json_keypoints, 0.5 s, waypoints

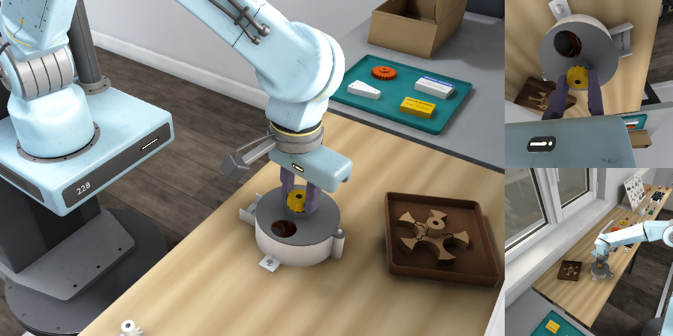R 617 13 78, 0 0 -100, -99 12 0, 30. Camera 857 -409 518, -45 62 -64, 81 59 0
{"arm": {"points": [617.4, 13.4, 197.9, 641.8, 10.1, 77.8, 592.3, 16.4, 78.0]}}

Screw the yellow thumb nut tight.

{"arm": {"points": [625.7, 25.8, 197.8, 632.4, 5.7, 77.9, 619.1, 44.6, 77.7]}}
